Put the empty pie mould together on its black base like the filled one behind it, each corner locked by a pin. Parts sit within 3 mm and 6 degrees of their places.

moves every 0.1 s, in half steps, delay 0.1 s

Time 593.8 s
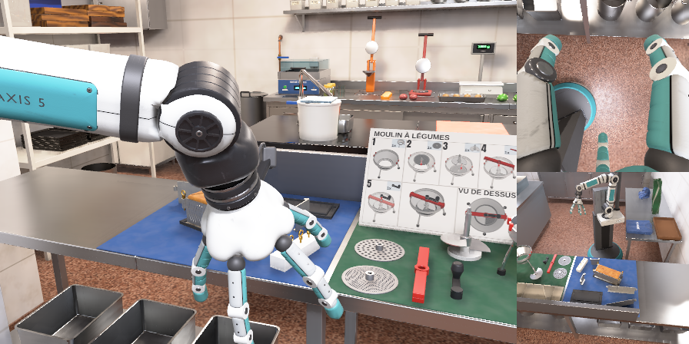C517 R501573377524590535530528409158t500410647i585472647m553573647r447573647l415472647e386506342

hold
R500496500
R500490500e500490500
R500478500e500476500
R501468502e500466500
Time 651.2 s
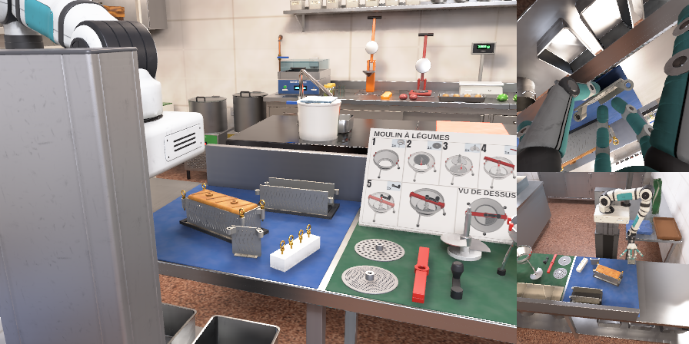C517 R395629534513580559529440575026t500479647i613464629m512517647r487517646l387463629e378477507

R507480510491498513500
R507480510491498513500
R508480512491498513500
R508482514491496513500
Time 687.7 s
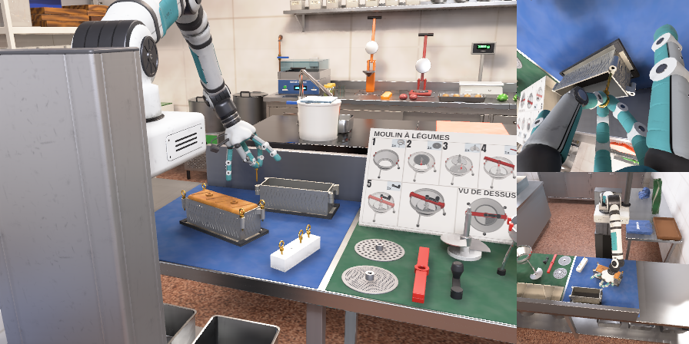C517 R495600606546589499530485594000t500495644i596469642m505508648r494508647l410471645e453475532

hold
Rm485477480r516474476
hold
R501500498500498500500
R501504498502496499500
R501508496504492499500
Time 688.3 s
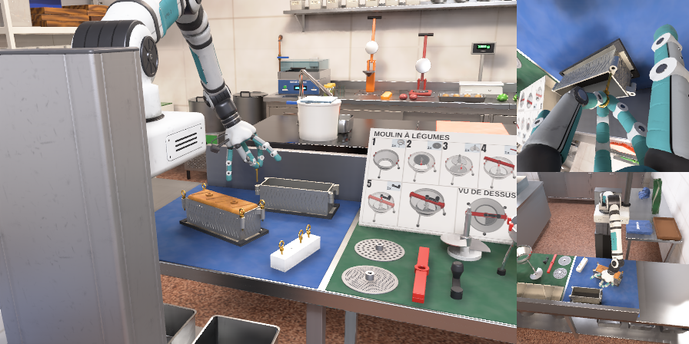C517 R495601606546589500529485594000t500495644i596469642m505508648r494508647l410471645e453476532

R503512495506490498500
R503516495506492498500
R501518496504496499500
R499520498
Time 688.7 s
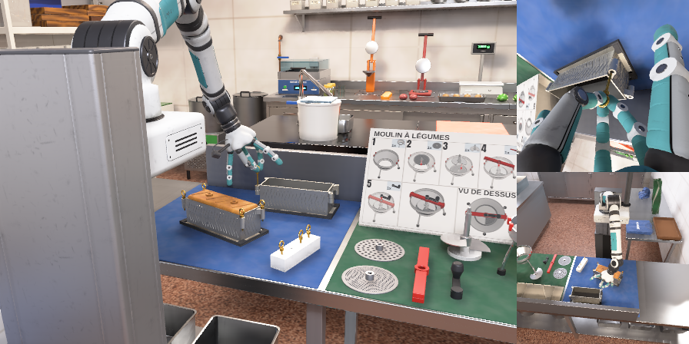C517 R495604606547588506524481595000t500495644i596469642m505508648r494508647l410471645e454476532

R501526498
R501528498
R501528498
R501524496
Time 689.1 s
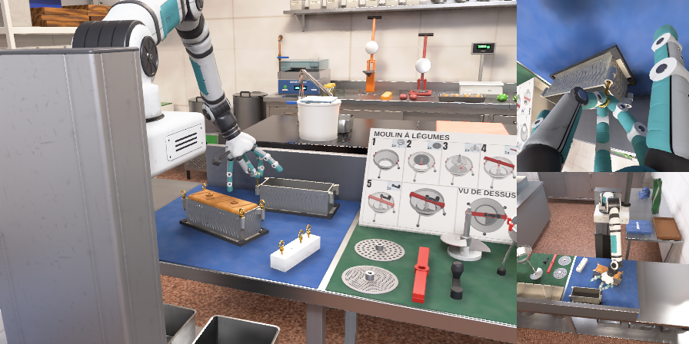C517 R495610606547588506523481595000t500495644i596469642m505508648r494508647l410471645e454480534

R501520496
R501512498
hold
R501500498
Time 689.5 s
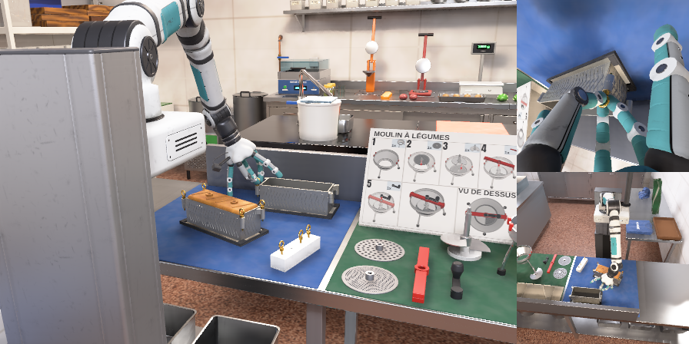C517 R495613606547588506524481595000t500495644i596469642m505508648r494508647l410471645e454483534

hold
Rm485478481r516474475
Rt500514490m491487491r510484488
Rt500501499m499499499r501498499
Rt500499500m501500500r500501500
Rm500500499
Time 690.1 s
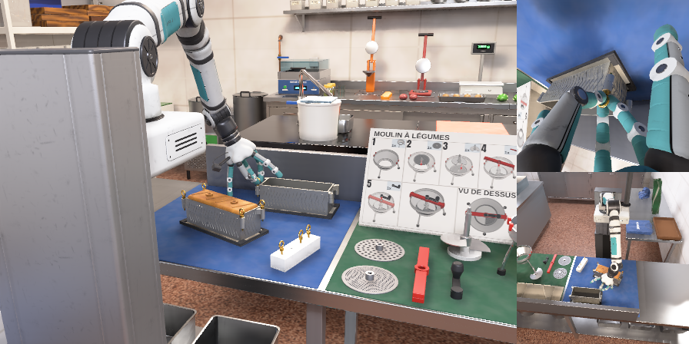C517 R495613606547588506523481595004t500493644i596469642m506510649r493509648l410471645e454483534

Rt500500499m500500499r500500499
Rt500499499m500500499r500500499
Rt500496500m502503499r498502499
Rt500489502i508497494m505506499r496505500l489496494
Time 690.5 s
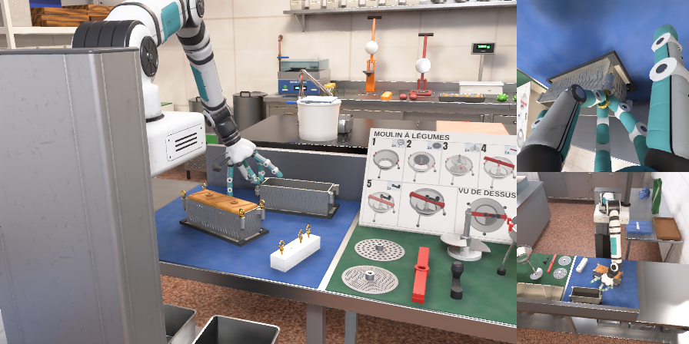C517 R495614606547588506523481595007t500491644i596469642m507511648r492510647l410471645e454483534

Rt500484502i512496491m506508499r494508500l487496492
Rt500488502i512496490r495507500l487496492
Rt500495501i509497492m503504500l489496492
Rt500499501i506498495l492497494
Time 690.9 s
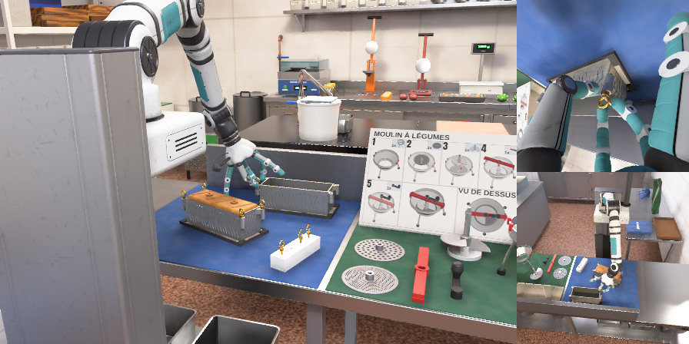C517 R495614606547588506523481595029t500477646i608465633m513518647r487518647l396466636e454483534

Ri504499497m501501500l493498494
Ri502499498l495498496
Rl496499497
R501496498
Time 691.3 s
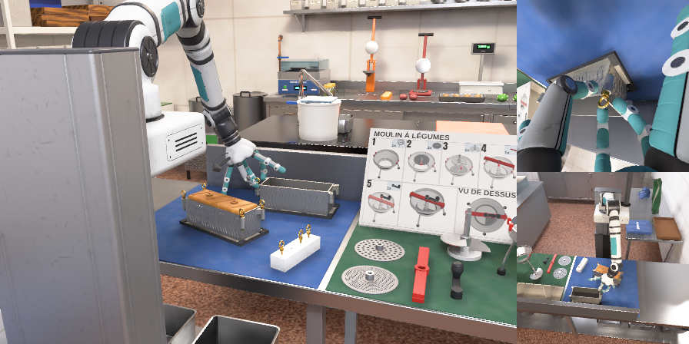C517 R495614606547588506523481595030t500477647i612464630m514519647r486518647l387463629e454483534

R499490498
R499480498501500502500
R491464496506504507500
R479444493513512515500
